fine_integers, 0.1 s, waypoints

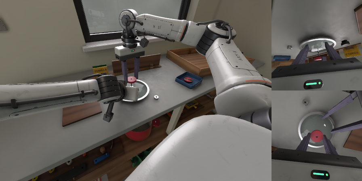R 487 -354 84, 0 0 -100, 16 99 0, 53. L 441 -293 37, 43 -58 -69, 81 59 0, 70. Camera 131 -57 378, 57 -53 -63, -68 -73 0
48658,-35403,8433,2550,31312,-21,5258,44058,-29326,3676,10771,21254,-4591,7002

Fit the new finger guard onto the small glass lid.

48680,-35427,8307,2682,31325,9,4679,44007,-29194,2626,10855,21466,-4565,7001
